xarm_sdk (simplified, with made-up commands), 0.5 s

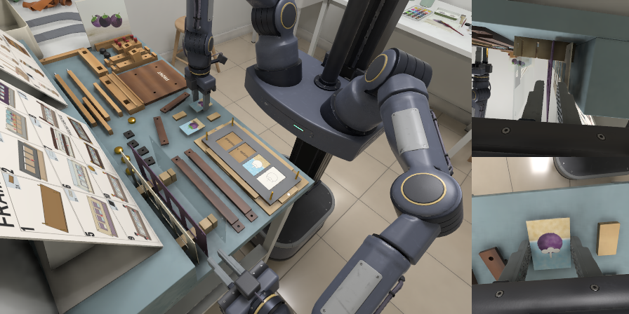R 297 -273 20, 0 0 -100, 0 100 0, 49. L 612 203 72, -1 -97 -26, 100 0 -3, 16. Base. Camera 742 344 634, -47 -44 -77, -74 67 7
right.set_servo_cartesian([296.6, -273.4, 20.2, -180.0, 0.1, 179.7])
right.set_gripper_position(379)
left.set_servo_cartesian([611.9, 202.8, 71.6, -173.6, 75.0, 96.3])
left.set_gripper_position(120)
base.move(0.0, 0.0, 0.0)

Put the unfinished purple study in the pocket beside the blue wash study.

right.set_servo_cartesian([297.9, -265.7, 66.7, -179.9, 0.1, 179.7])
right.set_gripper_position(333)
left.set_servo_cartesian([612.1, 202.6, 71.5, -173.6, 75.0, 96.3])
base.move(0.2, 0.0, 0.0)
